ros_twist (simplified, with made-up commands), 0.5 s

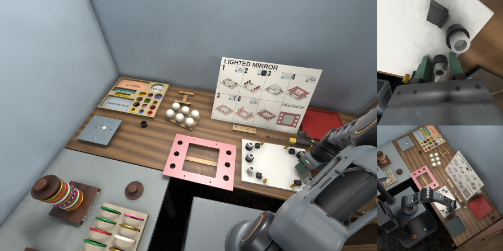R 389 -231 808, 0 1 -100, 58 -82 -1, 39. Base. Head 11 52. Camera 13 181 1463, 60 12 -79, 19 -98 0

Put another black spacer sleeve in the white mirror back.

twist: {linear: {x: 0.003, y: 0.016, z: 0.086}, angular: {x: 0.00, y: 0.00, z: -0.02}}
gripper: {position: 0.042}
cmd_vel: {linear: {x: 0.000, y: 0.000}, angular: {z: 0.000}}
head: {pan: 0.00, tilt: 0.00}
